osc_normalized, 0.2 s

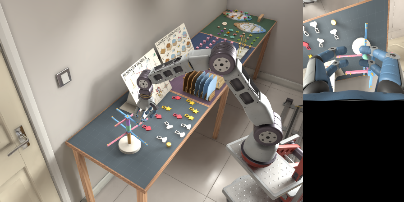R 711 -405 1028, 2 1 -100, 96 27 2, 26, tips 18 -21 130, 18 21 131, -18 21 131, -18 -21 130. Base. Camera 1164 559 2047, -34 -68 -64, -89 45 0

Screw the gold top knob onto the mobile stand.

[-0.187, 0.063, -0.259, -0.017, 0.025, 0.022, 0.60, 0.000, 0.000, 0.000, 0.000, 0.000, 0.000, 0.000, 0.000, 0.000, 0.000, 0.000, 0.000, 0.000, 0.000, 0.000]
